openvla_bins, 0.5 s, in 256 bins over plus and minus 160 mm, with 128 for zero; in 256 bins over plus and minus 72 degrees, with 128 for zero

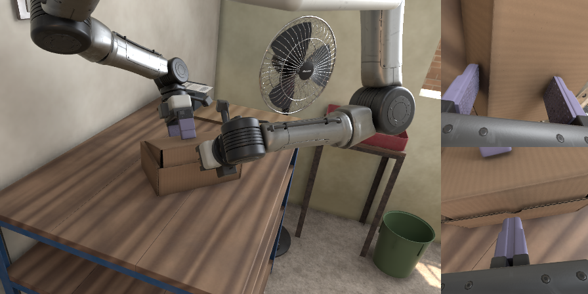R -25 32 758, -38 25 89, 89 -15 43, 0. L -102 -27 878, 19 98 -5, 41 -12 -90, 84. Base. Camera 1329, 8 -88 -47

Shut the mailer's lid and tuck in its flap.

134 126 115 128 128 128 0 128 138 131 133 127 131 228 128 128 128
